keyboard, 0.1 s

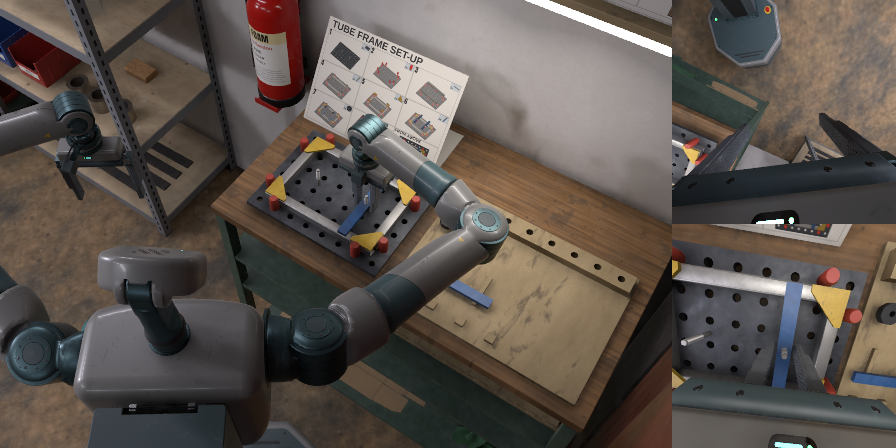R 45 1440 1052, 0 100 0, 82 0 -57, 36. L -541 1272 966, 0 100 0, -100 0 -2, 128. Base. Camera 1510, -2 82 56, 100 2 0

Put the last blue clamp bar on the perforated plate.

R> d1 r6
